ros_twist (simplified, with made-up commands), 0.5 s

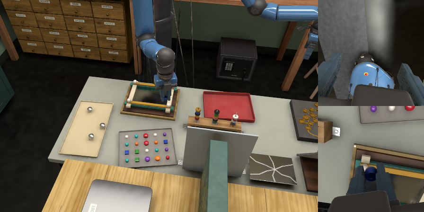R 429 -308 156, 6 -1 -100, -34 -94 -1, 20. L 546 528 170, 0 0 -100, 57 -82 0, 94. Base. Camera 1187 -816 1078, -58 36 -73, 53 85 0

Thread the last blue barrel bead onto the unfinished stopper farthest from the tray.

right_twist: {linear: {x: 0.165, y: 0.164, z: 0.020}, angular: {x: 0.02, y: 0.05, z: 0.18}}
right_gripper: {position: 0.011}
left_twist: {linear: {x: 0.000, y: 0.000, z: 0.000}, angular: {x: 0.00, y: 0.00, z: 0.00}}
left_gripper: {position: 0.094}
cmd_vel: {linear: {x: 0.000, y: 0.000}, angular: {z: 0.000}}
